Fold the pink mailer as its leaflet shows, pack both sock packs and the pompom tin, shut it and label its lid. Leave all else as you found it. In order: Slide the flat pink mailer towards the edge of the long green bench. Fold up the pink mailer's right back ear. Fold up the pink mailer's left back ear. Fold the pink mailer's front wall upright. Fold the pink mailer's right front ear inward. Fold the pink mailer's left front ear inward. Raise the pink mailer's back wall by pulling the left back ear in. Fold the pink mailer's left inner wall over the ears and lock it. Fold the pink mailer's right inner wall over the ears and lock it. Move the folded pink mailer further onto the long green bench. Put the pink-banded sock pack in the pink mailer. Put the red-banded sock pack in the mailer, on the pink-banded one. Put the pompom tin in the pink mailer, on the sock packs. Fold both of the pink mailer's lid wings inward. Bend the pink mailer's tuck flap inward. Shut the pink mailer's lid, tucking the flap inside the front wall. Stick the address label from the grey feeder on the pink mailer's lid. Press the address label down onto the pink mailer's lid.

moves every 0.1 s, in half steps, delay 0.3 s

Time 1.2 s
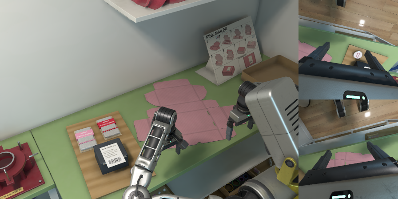C540 R590730471500600500415500447110e648705502 L513734440500600500415500447110e489711380

hold
L500500502
L498502506502502500500
L497502514506504502500
L496504524510504501500
L495504536516506503500
L491504547520510505500
L488504555523512506500
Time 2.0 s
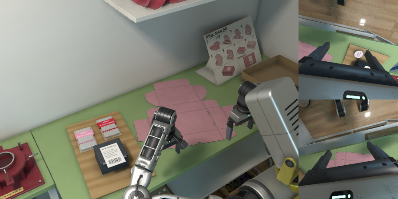C540 R590730471500600500415500447110e648705502 L513735441500600501414500448110e489711380

L482502565527514510500
L479498574531518514500
L477494580535520518500
L474488588538522521500
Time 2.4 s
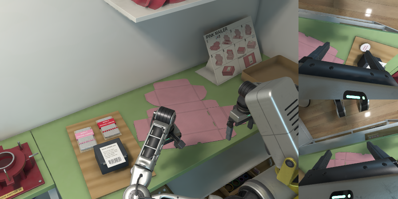C540 R590730470500600500415500447110e648705502 L511735452497599516411505455110e489713382

L470482592540526527500
L466474595542528533500
L467464597543530541500
L469454596544532549500
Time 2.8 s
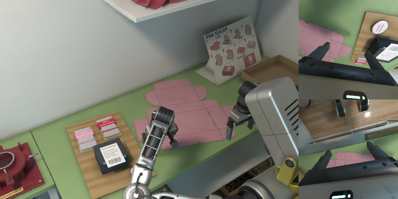C540 R590730470500600500415500447110e648705502 L506734469489591541405502470110e490715385

L472446592544534557500
L476438586543536565500e505522516
L485432579541536571500e505526514
L497430570542534579500e507528518
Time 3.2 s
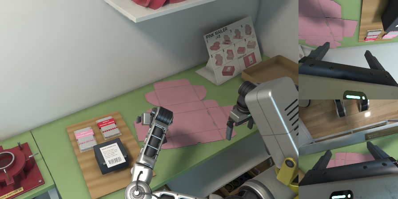C540 R590730471500600500415500447110e648705502 L499727490478568570403479490110e491718388

L510428561540532587500e507526516
L526430550539532594500e509528519
L543436541535530600500e509528515
L560446530535528606500e511530519
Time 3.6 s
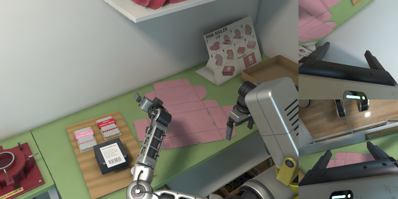C540 R590730471500600500415500447110e648705502 L496713508474529592426433500110e492723392

L575458519536526612500e511530517
L585474510536522616500e511526515
L592488504536520618500e513526517
L598504497534518620500
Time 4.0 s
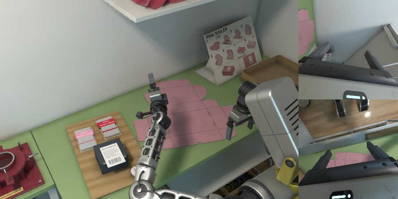C540 R590730470500600500415500447110e648705502 L504699517491488599490401488110e494728396

L594518493537516622500
L586534492537514622500
L574546493536514620500
L560554492534514618500e509498519
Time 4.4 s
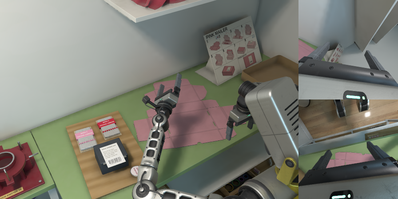C540 R590730471500600500415500447110e648705502 L524696518527470592565436460110e496733400

L542564495532516616500e510494521
L522574498530516612500e510492521
L506576500526518608500e509492519
L488576501521518605500e507486520
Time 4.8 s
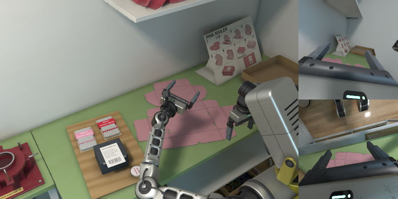C540 R590730471500600500415500447110e648705502 L539704517555483581583512446110e499734404

L472576502515518599500e507484518
L458574499511520593500e507486518
L448568496504520588500e507488514
L439560494500520582500e507486514
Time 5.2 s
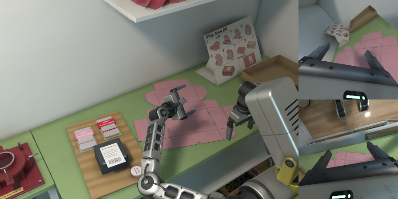C540 R590730471500600500415500447110e648705502 L542722516564524573526582449110e500732408

L435552490495520575500e509490515
L433544487491518569500e509492513
L433534485488516563500e507490510
L435526482488514555500e505488512
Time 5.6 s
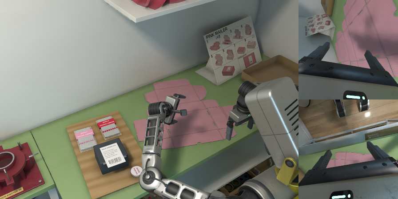C540 R590730471500600500415500447110e648705502 L531737516546559566461580455110e502729412

L438522480485512547500e505492508
L442516480485510541500e505492508
L451510481484510535500e507494510
L459506483486508529500e507496510
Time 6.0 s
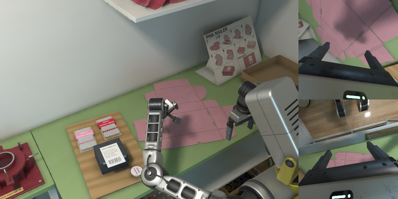C540 R590730470500600500415500447110e648705502 L517745512520580556424549457110e504727414

L465502484488506525500e504496506
L473502486489504519500e502494504
L479502489493502513500e502498506
L488500495497502508500
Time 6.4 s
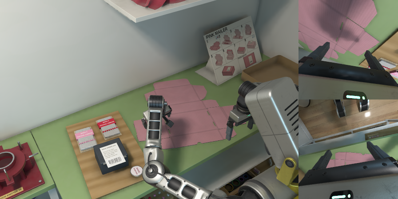C540 R590730471500600500415500447110e648705502 L505747508500589546411521460110e505726416

L494500496
L498500498498500502500
L500500500
hold
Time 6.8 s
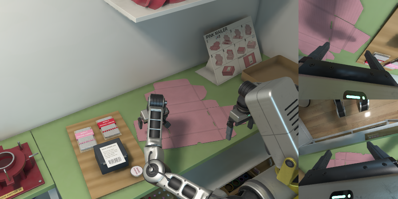C540 R590730471500600500415500447110e648705502 L501748506492591541408509461110e505725417

hold
R500496500 L500496500
R500488500e500488500 L500488500e500488500
R500476500e500474500 L500474500e500474500
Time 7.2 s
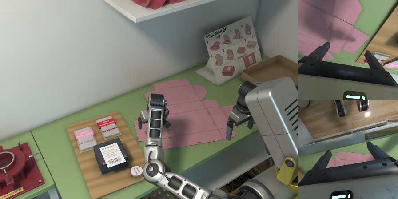C540 R590730471500600500415500447110e648705502 L500748506491591540408508461110e505725417

R500464500e500462500 L500462500e500464500
R500454500e500456500 L500454500e500456500
R500446500e498452498 L500448500e500452500
R500456500e498458500 L500456500e500458500
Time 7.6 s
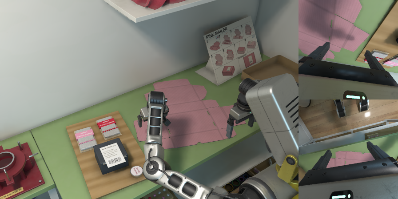C540 R590726471500600500415500447110e648702502 L500743506491591540408508461110e505722417

R500460500e500460500 L500460500e500460500
R500462500e500462500 L500464500e500462500
R500460500e500462500 L500462500e500462500
R500464500e500462500 L500464500e500464500
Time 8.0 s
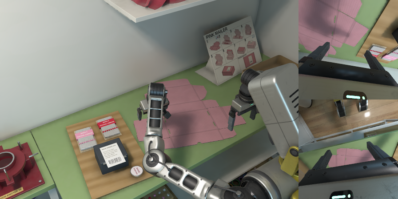C540 R590716471500600500415500447110e647693502 L500733506491591540408508461110e505712417

R500464500e500462500 L502462500e500464500
R500462500e500462500 L502462500e500464500
R500462500e500464500 L500462500e500462500
R500464500e500464500 L500466500e500464498
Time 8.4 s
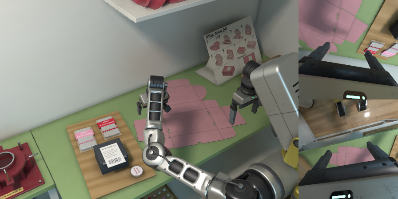C540 R590708471500600500415500447110e647684502 L500726506491591540408508461110e505704417

R500464500e500464500 L500464500e500464498
R500466500e500464500 L500466500e500464500
R500468500e500464500 L500468500e500466498
R500476500e502470502 L500476500e500470498
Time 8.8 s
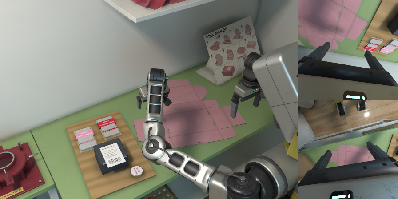C540 R590699471500600500415500447110e647676502 L501717506491591540408508461110e505696417

R500488500 L498486500
hold
hold
hold
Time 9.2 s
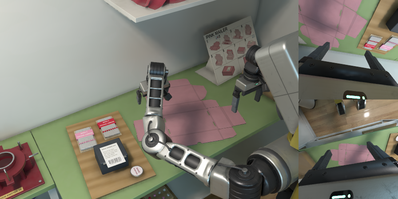C540 R590693471500600500415500447110e648668502 L501711506491591540408508461110e505688417

hold
hold
B506500500
B520500500
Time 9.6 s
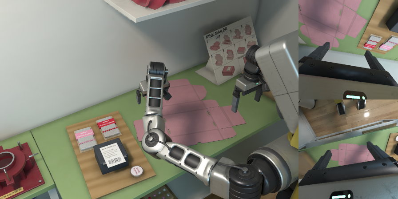C540 R590693471500600500415500447110e648668503 L500710506491591540408508461110e505688417

B534500500
B541500501
B538500501
B525500500
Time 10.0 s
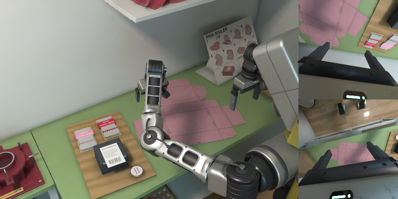C540 R588693475500600500415500447110e646668505 L498709510491591540408508461110e503688420

hold
hold
hold
hold
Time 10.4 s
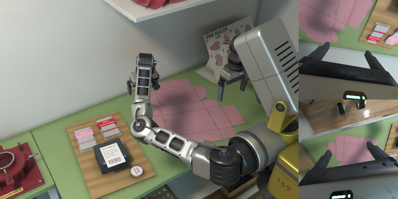C540 R580693488500600500415500447110e638668519 L490711523491591540408508461110e495688433

R498500502
hold
hold
hold
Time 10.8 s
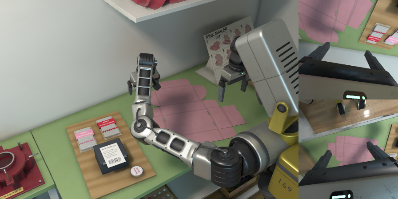C540 R580693486500600500415500447110e638668518 L490710521491591540408508461110e495688433

R504514522498532498460e534476500 L502536522506500502460
R509528543496564498460e564454496 L503572542512500503460
R512534553494576498460e570450491 L503588550514500503460
R512532553494578500460e554472492 L503584550516500503460
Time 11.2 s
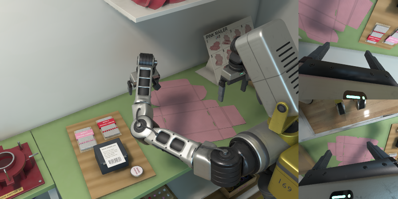C540 R580693487500600500414500449110e638668518 L490711522491591541408508461106e495688433

R510530551496578500460e542500499 L501586546518500503460
R510532551496576502463e536516501 L501588542516500503470
R508534552494576502500e534520502 L498590534512500503500
R508534552494576502500e530516500 L500586524508500503500
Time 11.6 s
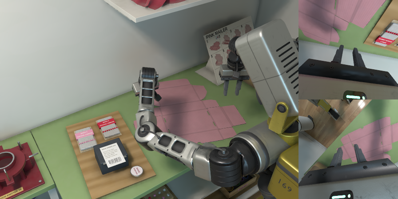C540 R583700498500600496400500505026e651660517 L491729533489586550408510462016e499697434

R508534552496576502500 L499554512
R510532551498576504500 L500518504
R510530553498576504500 L500500500
R508532554496576504500
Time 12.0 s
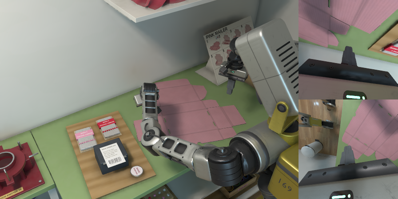C540 R584707508496600493416500554000e658663517 L491746539487582556408511463000e504705436

R508534554498576506500
R510534553500576506500
R510532553500576506500
R508532556500576506500 L500500500
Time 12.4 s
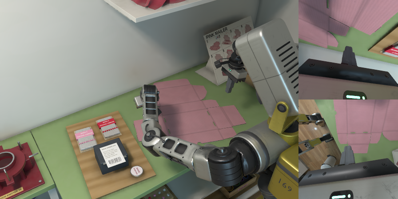C540 R586714520489599495459500591000e664667517 L491748539487581557408511463000e504706436

R508532556500576504500
R510532557502576504500
R512532557504576506500
R512532555504576506500
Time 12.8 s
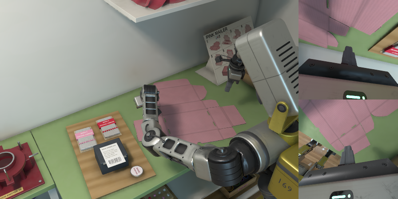C540 R588722533484599504523500597000e668670517 L491748539487581557408511463000e504706436

R512532555504576504500
R512534555504576504500
R512534553504574504500
R512538551504566502500e476504506
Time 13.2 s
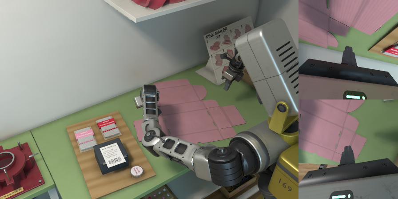C540 R591730546486598515573500569000e668673517 L491748539487581557408511463000e504706436

R509544545504540500500e476506506
R506548536e482518505
R504554524
R499554514
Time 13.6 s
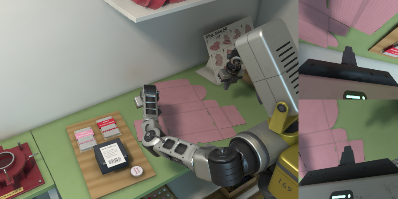C540 R593738558494597523597500524000e664675518 L491749539487581557408511463000e504706436

R498536506
hold
hold
hold
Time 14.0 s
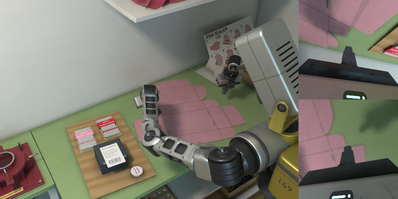C540 R594749562495597523598500522000e660680519 L491748539487581557408511463000e504706436

hold
R500530504 L498530502502500500500
R503562508 L494560504
R503576508 L494576504502500500500
R500568506 L496570502502500502500
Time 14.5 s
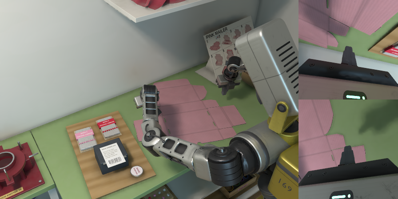C540 R594750562495597524598500522000e660681519 L491748539487581557408511463000e504706436

R500554502 L498556500
R500538498 L502538498
R495520486 L511518491496500498500
R492506478 L517508479490500499500
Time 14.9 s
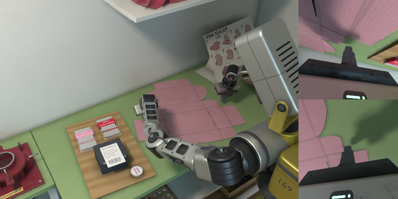C540 R594764564495597524598500522000e657687519 L490763540487580558408512463000e509710437

R492506478498494500500 L518508465484498499500
R495506480498488500500 L517510451480498499500
R497506482496486500500 L514510441476498500500
R499506480496486500500 L514510437474498498500e482510477
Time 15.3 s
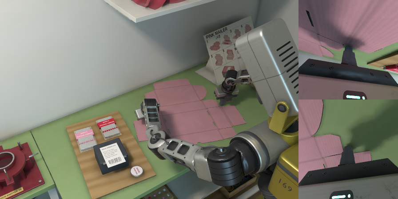C540 R593768563495597525598500522000e656689519 L491767539487582556408510463000e509712437

R499506480498486500500 L516510435474498496500
R499506480498486498500 L516510435472498496500
R498506478496486498500 L516510435474498496500
R498506478496486500500 L518510435476496494500
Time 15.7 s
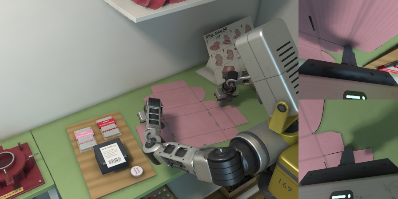C540 R593768560492597524595500531000e658689518 L495767528486589544408505461000e505713432

R498506478498486500500 L518510435481492493500
R496506478498486498500 L519510434488488497500
R496506476496486498500e502496500 L519508432494486498500
R496506474496486500500e504496500 L519508434496486498500
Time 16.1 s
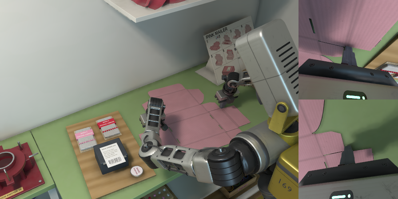C540 R592768557490597523592500540000e660689518 L498768515488596527409501459000e501713428

R496506476498486500500e504498500 L521508434496488498500
R496506478496486500500 L520508438496488498500
R497506482496490498500 L513508459496492498500
hold
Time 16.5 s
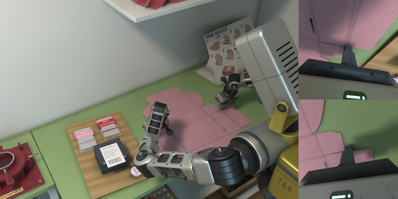C540 R592768553488597522587500549000e661688518 L502768503487597523413500450000e497715419

hold
R500506494498500500500 L501508492
hold
B499500500
